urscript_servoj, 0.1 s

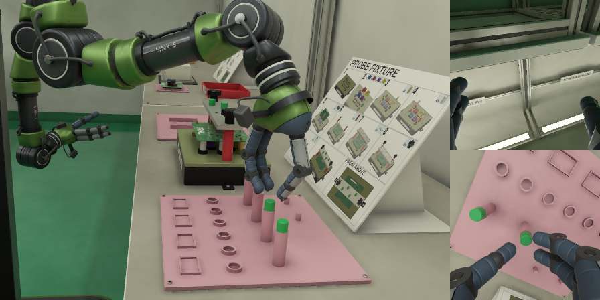R joints 33 11 97 -14 -73 -158, 495 -514 91, -1 3 -100, -58 82 3, 19, tips 0 -19 145, 12 18 146, -12 17 147. L joints -8 -20 22 -113 -108 93, 148 364 -28, 91 27 31, -32 94 14, 126, tips 0 75 145, 12 -74 147, -12 -74 147. Torso joints 709. Base. Camera 312 -1118 325, 17 95 -28, 99 -16 6
servoj([0.5697, 0.1981, 1.7009, -0.2423, -1.2731, -2.7582]) # right
rq_move(216) # right
set_thumb([0.000, -0.019, 0.145]) # right
set_index([0.012, 0.018, 0.146]) # right
set_middle([-0.012, 0.017, 0.147]) # right
servoj([-0.1478, -0.3445, 0.3863, -1.9794, -1.8817, 1.6293]) # left
rq_move(0) # left
set_thumb([0.000, 0.075, 0.145]) # left
set_index([0.012, -0.074, 0.147]) # left
set_middle([-0.012, -0.074, 0.147]) # left
set_torso([0.709])
set_base([0.000, 0.000, 0.0000])

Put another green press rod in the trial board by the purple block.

servoj([0.5720, 0.1886, 1.6607, -0.2419, -1.2230, -2.7486]) # right
set_index([0.012, 0.017, 0.147]) # right
set_middle([-0.012, 0.016, 0.147]) # right
servoj([-0.1480, -0.3440, 0.3853, -1.9790, -1.8820, 1.6297]) # left
set_base([0.000, 0.000, -0.0001])
